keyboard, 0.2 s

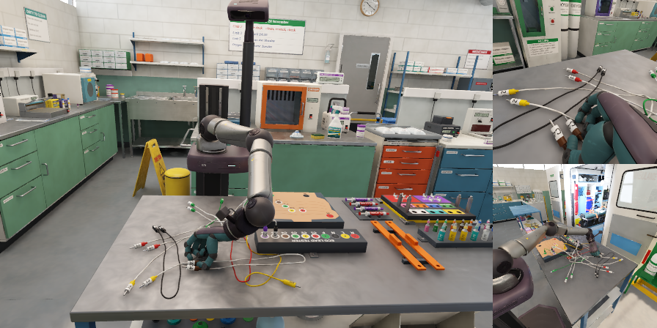R -118 508 681, -38 85 -37, -73 -3 68, 11, tips 17 28 106, 18 65 108, 7 43 74, -10 40 66, -22 39 60. Base. Camera 506, 1 30 95, 100 -5 0

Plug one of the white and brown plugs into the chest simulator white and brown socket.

> f1
